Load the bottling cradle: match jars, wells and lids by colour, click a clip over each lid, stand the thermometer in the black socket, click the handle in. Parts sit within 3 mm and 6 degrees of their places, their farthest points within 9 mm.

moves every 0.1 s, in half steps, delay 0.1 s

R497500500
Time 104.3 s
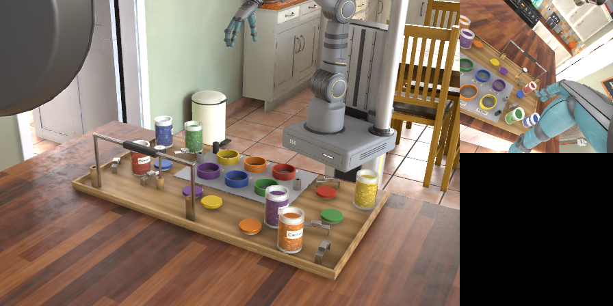C525 R511589642500600500426500433081t513490603i518589604m503590605e591573698

B503503503
B511509511
B522518522
B533527533
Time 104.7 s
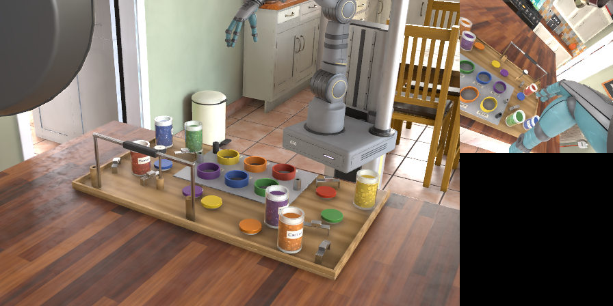C525 R512589638500600500428500431081t513490603i518589604m503590605e591573695

B540535542
B545540548
B548543550
B548542549
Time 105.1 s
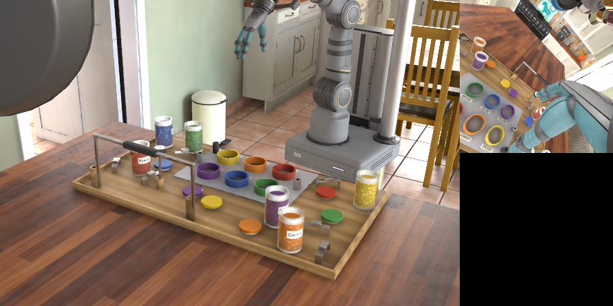C525 R519589605500600500437500423081t513490603i518589604m503590605e590573674

R499500498 B545539546
B539534541
B531527532
B520517521
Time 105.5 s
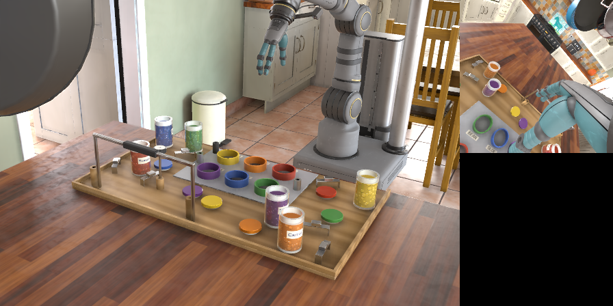C525 R530589571500600500447500415081t513490603i518589604m503590605e592573649

B509508510
hold
hold
hold
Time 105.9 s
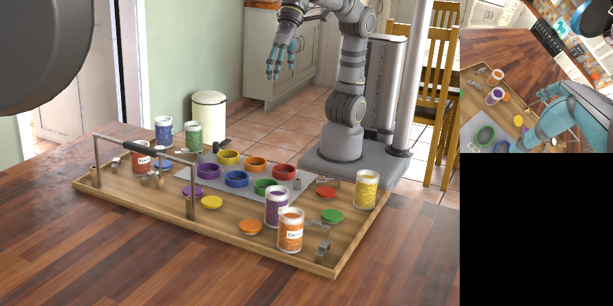C525 R533589565500600500449500414081t513490603i518589604m503590605e593573641

hold
E499500
E484505
E458512
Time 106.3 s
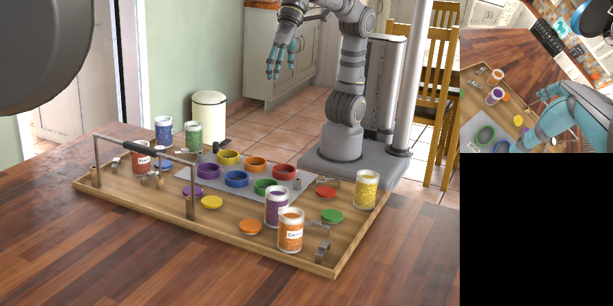C525 R533589565500600500449500414081t513490603i518589604m503590605e593573642

E432520
E423522
E437518
hold
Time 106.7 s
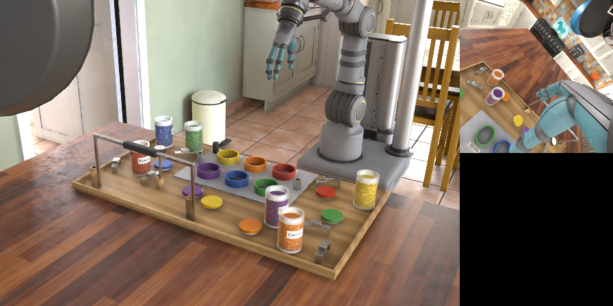C525 R533589565500600500449500414081t513490603i518589604m503590605e593573642

hold
hold
hold
hold
hold
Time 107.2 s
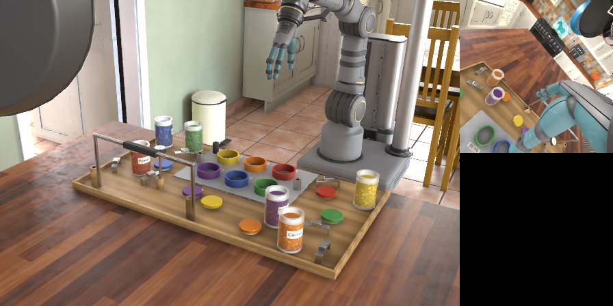C525 R533589565500600500449500414081t513490603i519589604m504590605e593573642

hold
hold
Ri501500500
Rm501500500
Ri502500500m502500500
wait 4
R501502499i500499500
R516514494500496500500t500504501i500493501m500495500
R536530489500490500500i500492501
R564552481500484500500t500505501i500494501m500495500
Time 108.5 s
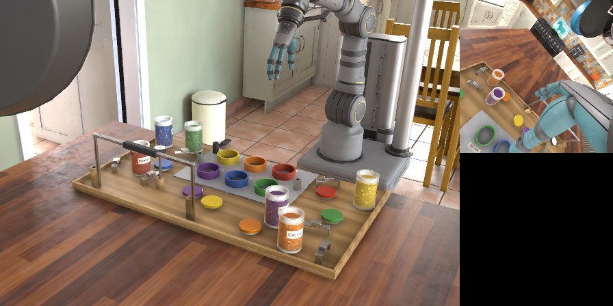C525 R534589565500600500449500414081t513491604i520586605m505588605e594573642

R587570474500478500500t500506500i500497500m500495500
R603582470500474500500t500505500m500495500
R609588468500472500500t500508501i500497500
R612590468500472500500t500501500i501500500
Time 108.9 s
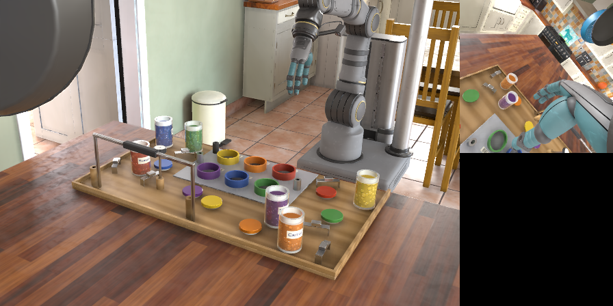C525 R544597562500600500457500410071t513497605i520580606m505582605e598574647

R612590468501472499500i500501500
R612590468501472499500
R610592469501472499500
R607596469499472499500
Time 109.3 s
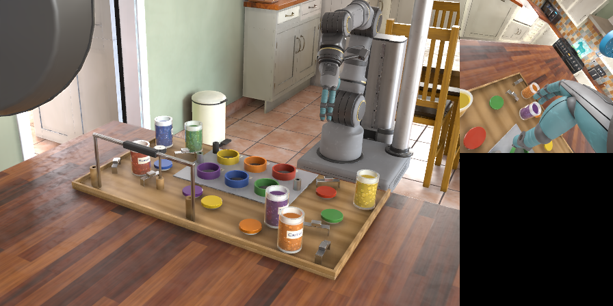C525 R564613556499600500473500404068t513500605i520580605m505580605e602575652

R603600470499472499500
R595606473499474499500
R582610476500474500500
R559602484501478499500
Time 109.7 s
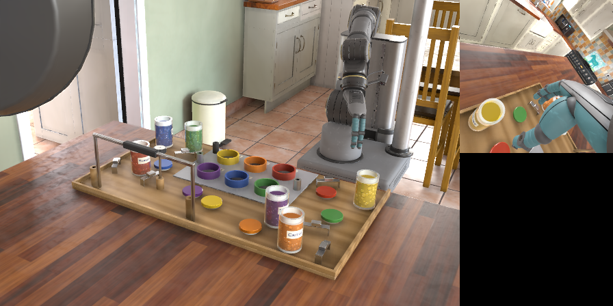C525 R581629551500600500488500401068t513499605i520580605m505580605e601575653

R537584490500484500500
R517554495
hold
hold
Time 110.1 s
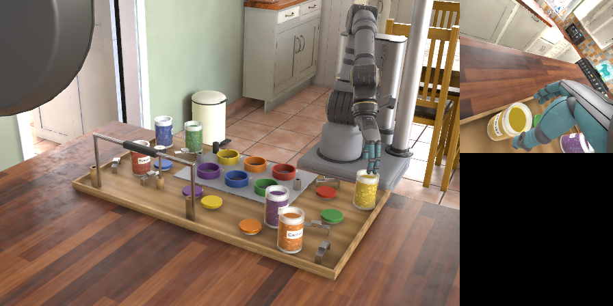C525 R589644549499600500498500400068t513499605i520580605m505580605e599574650

hold
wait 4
R496498498
hold
hold
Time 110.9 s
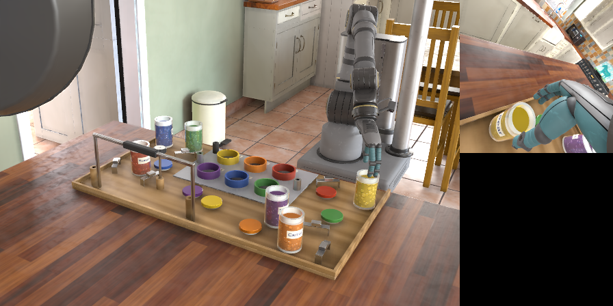C525 R589645549499600500498500400068t513499605i520580605m505580605e598574649

hold
hold
R499524499
R500546500t500503500i500498500m500497500
R500560500t500504500i500499500m500498500
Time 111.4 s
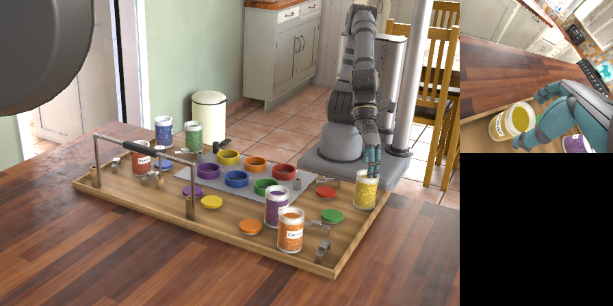C525 R589646549499600500498500400068t513499605i520580605m505580605e598574649

R500556500t500512501i500495501m500494500
R497538500t500502500i500499500m500499500
R497520500t500498500i500499500
Rm500501500
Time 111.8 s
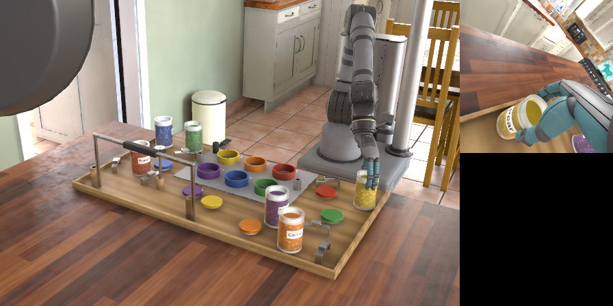C525 R589654549500600500498500400058t513506605i520577606m505576605e597573645

Rt500501500i500499500m500497500
Rt500503500i500497500m500495500
Rm500495500
Rt500503500i500497500m500495500
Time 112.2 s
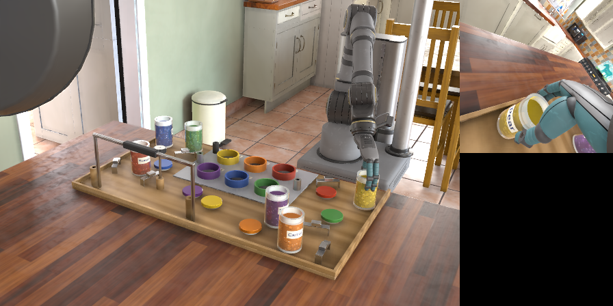C525 R589655549499600500498500400057t513505605i520576606m505574605e596573645

Rt500503500i500497500m501500500
Ri500497500m500501500
Rt500498500i500497500
Rt500503500i500499500m500497500
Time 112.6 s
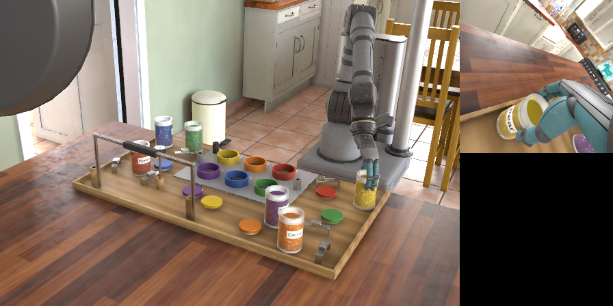C525 R589655549499600500498500400054t513506605i520572606m505572605e596573645

Rt500513499i500495500m500492499
Rt501523497i499491500m500488498
R497496500t501524496i499489499m500489497
R491480505500504500500t502525495i499487498m500486497
R480462513500510500500
R452446531500520500500
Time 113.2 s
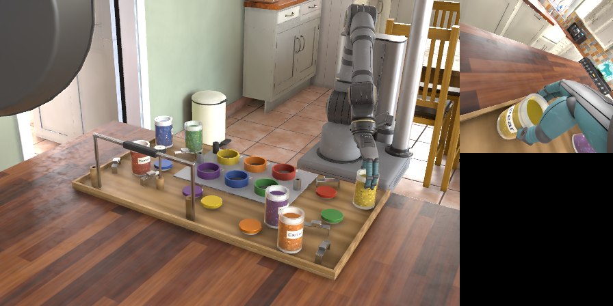C525 R589654549499600500498500400049t513509605i520571606m505570605e597573645

R424442551501532499500
R403450565501540499500
R389460575500544500500
R385472579500546500500
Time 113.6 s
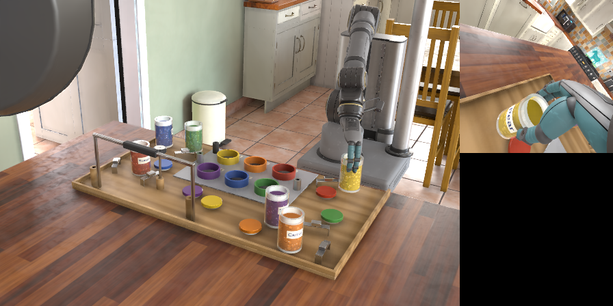C525 R577645557500600500481500402049t513509604i520570605m505570605e601575654

R382478582500548500500
R379484581500548500500
R379488581500546500500
R379490581501546501500
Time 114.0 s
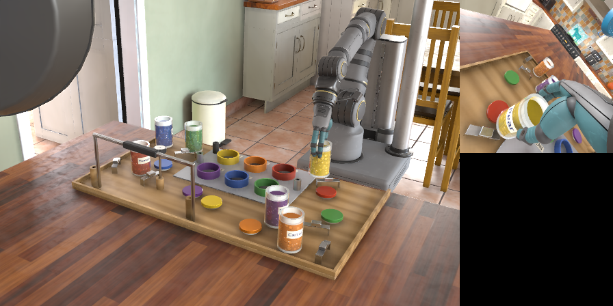C525 R561642568500600500460500409049t513509604i520570605m505570605e607578660

R379494581501546501500
R379494581501548501500
R379496581501548501500
R378498583500548500500
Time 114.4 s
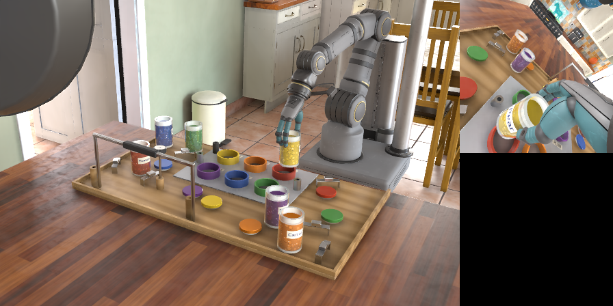C525 R540641583500600500436500424049t513509604i520570605m505570605e610579658

R378500583501546499500
R378502583501546501500
R379506581501546501500
R381512580501546501500
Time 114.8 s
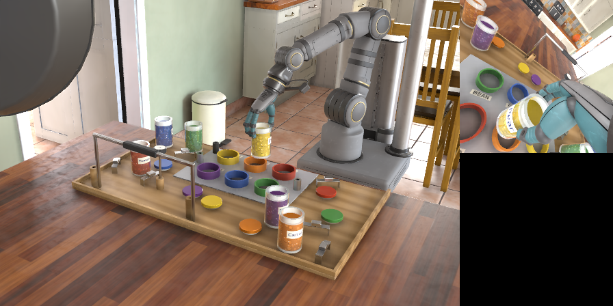C525 R524641594501600500420500440049t513509604i520570605m505569605e607576652

R386518578501544501500
R405526563501538501500
R429530547501528501500
R458524528
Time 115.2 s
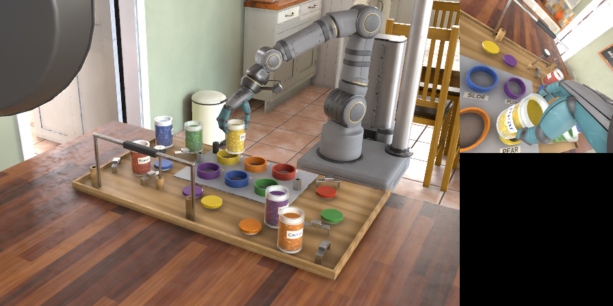C525 R505644607501600500407501462049t513509604i520570605m505570605e599574645

hold
hold
R497500500
R499500499
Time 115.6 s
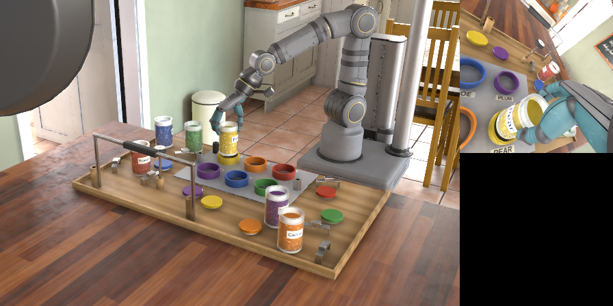C525 R501647610500600500406500467049t513509604i520570605m505569605e595573643

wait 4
R500500497
hold
hold
hold
R499500501503500500500
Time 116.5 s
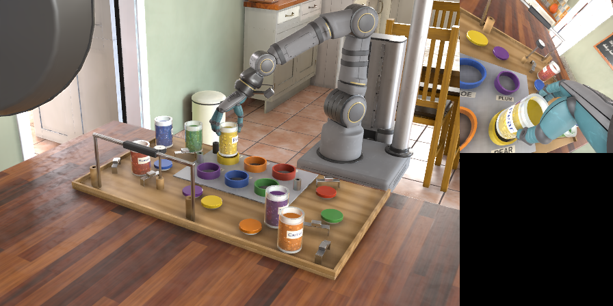C525 R501647610500600500406500467049t513509604i520570605m505569605e595573643

R500502503
R500508503
R500512503
R500522500
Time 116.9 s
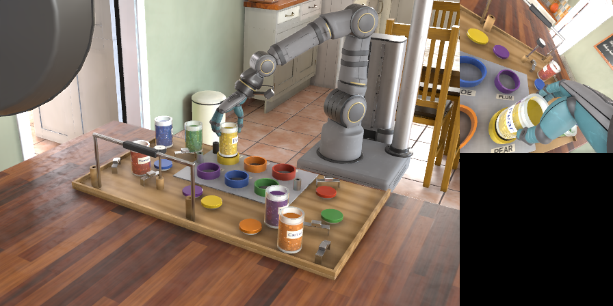C525 R501648610500600501406500467049t513509604i520570605m505569605e595573643

R499528499
R499530499
R499526499
R500516500
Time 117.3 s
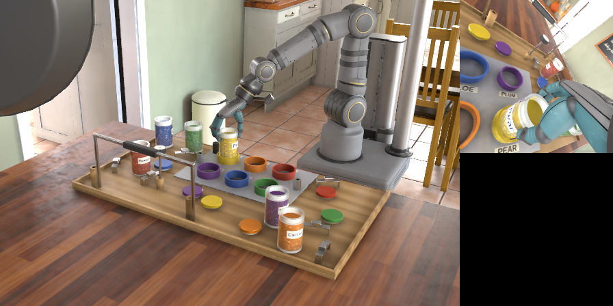C525 R501652610500600501406500467049t513509604i520570605m505570605e593573642

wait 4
R499502499t501513499i499494500m500493499
R499500499t500501500i500500501m500499500
Rt500499500i500501500m500501500
Rt500499500i500501500m500502500
